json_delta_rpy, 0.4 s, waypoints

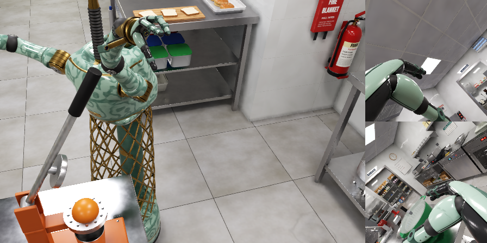R 457 -304 1262, 37 93 1, 92 -36 -13, 81, tips 13 -10 103, 18 89 104, 3 90 105. L 398 457 1521, 49 82 -31, -13 -28 -95, 81, tips 13 10 103, 18 -89 104, 3 -89 105. Camera 965 797 1879, -69 -33 -64, -47 88 4

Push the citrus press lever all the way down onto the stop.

{"right": {"position": {"x": 0.0, "y": -0.2, "z": 0.0}, "rotation": {"roll": 0.0, "pitch": -0.1, "yaw": 0.0}}, "left": {"position": {"x": 91.6, "y": -47.6, "z": -24.7}, "rotation": {"roll": 18.8, "pitch": 17.0, "yaw": -5.9}, "thumb": {"thumb_x": 0.0, "thumb_y": -0.1, "thumb_z": 0.0}}}
